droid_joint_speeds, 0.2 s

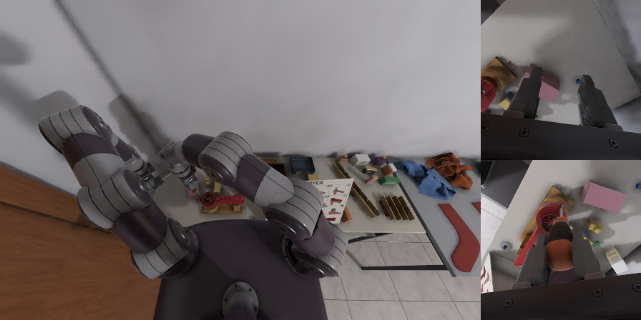R joints -57 40 23 69 0 49 102, 322 220 1077, 0 0 -100, 70 71 0, 29. L joints 38 36 20 101 0 24 -85, 362 422 1017, -1 -1 -100, 74 68 -1, 46. Torso joints 865. Base. Head 0 56. Camera 13 3 1729, 56 0 -83, 0 -100 0

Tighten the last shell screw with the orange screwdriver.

[-0.01, -0.03, 0.02, 0.04, -0.04, -0.02, -2.15, 0.81, 0.00, 0.00, 0.00, 0.00, 0.00, 0.00, 0.00, 0.51, 0.000, 0.000, 0.000, 0.00, 0.00, 0.00]
